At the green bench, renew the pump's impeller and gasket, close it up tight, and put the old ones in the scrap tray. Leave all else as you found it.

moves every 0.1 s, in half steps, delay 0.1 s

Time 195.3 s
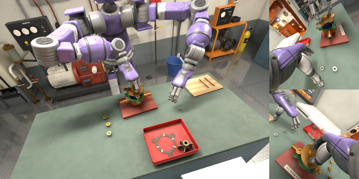C541 R486617386500600500549500413030t515524624i524569625m506570625r490543556e406552377 L542634387500600500569500572096t515512623i521394624m504394625r487394622e582554466

Lm500501500
Li498500500m500515500r500508501
Li496500500m501547485r500538496
Li495500500m502555465r502563470
Lm502542453r502554450
Lm502518464r503527454
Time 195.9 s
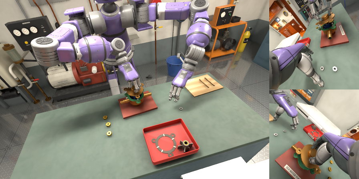C541 R486617386500600500549500413030t515524624i524569625m506570625r490543556e406552377 L542633387500600500569500572081t515512623i517394624m504438611r487433616e582554466

Li499499500r501504473
hold
Lr500500495
R500498500500498502500 Lt500495501i500506501m500500499
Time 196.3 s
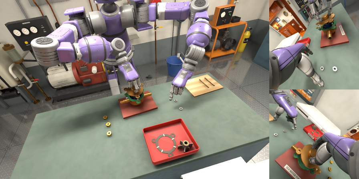C541 R486617386500600500549500413030t515524624i524569625m506570625r490543556e406552377 L542633387500600500569500572072t515512623i515395624m506456575r490459568e582554466

R500500498500498504500 Lt500489502i500511502
R500502498500496504500 Lt500488501i500515499
R500506498 Lt500489499i500514493
R498508500498498502500 Lt500490494i500512488
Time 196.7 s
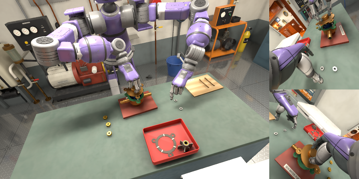C541 R486617386498600501550501414030t515524624i524569625m506570625r490543556e406552377 L542633387500600500569500572057t515503625i515406625m506456574r490460566e582554466

R498512500 Lt500489487i501512484
R500514500 Lt500489484i501511489
R500516500 Lt500490487i501510494
R500518502 Lt501488493
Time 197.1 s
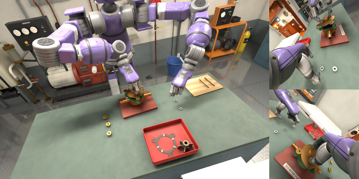C541 R485620386497600500551501414030t515524624i524569625m506570625r490543556e407553377 L542633387500600500569500572033t516488613i516424609m506456574r490460566e582554466

R500518500 Lt501490498i500505500
R500514500 Lt500499499i500504499
R500512500 Li500502500
R500508500 Lt500500499
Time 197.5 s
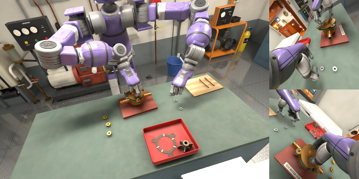C541 R485625386497600500551501414030t515524624i524569625m506570625r490543556e407556377 L542633387500600500569500572019t516478606i517431607m506456574r490460566e582554466

Lt501498500
Lt501497500
Lt500499500i500502500
Lt500495499i501506498m500500498r500500498
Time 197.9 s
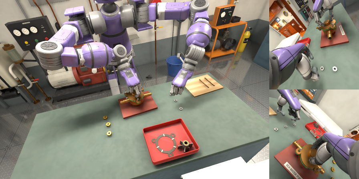C541 R485625386497600500551501414030t515524624i524569625m506570625r490543556e407556377 L542633387500600500569500572018t517477606i517432607m506456574r490460566e582554466

R500500500t500510498i500496499m499495498 L500502500t500499500i500501500m500501500r500500499
Rt500501500i500499500m500499500 L500508500t500499501i500498501m500500501r500500501
Rt500499500i500501500m500501500 L502518500m500500501r500500501
Rt500499500i500502500m501502500 L502530500
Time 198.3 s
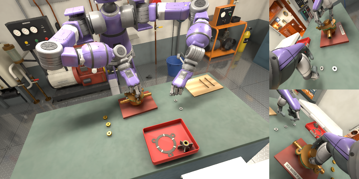C541 R485625386498600500551501414032t515523625i524570625m506571625r490543556e407557377 L542635387500600500569500572015t517475606i517433608m506457574r490460566e582554465

R500494500t500498500i500503500m500502500 L500536502
R500482500t500498500i500503500m500503500 L498536500
R500466500t500494500i500505500m500505500r500499504 L500536500
R500456500m500504500r500498506 L502536500
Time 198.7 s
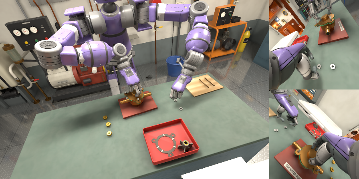C541 R485623386498600500551501414038t515521625i524573625m506574625r490543556e407555377 L542642387500600500569500572016t517475607i517432608m506457574r490460566e581557463

R500462502t500497500m500502500r500497507 L500536500
R500480502i499501500r500499505 L500536500
R500496500r500499504 L500532500
L500526500
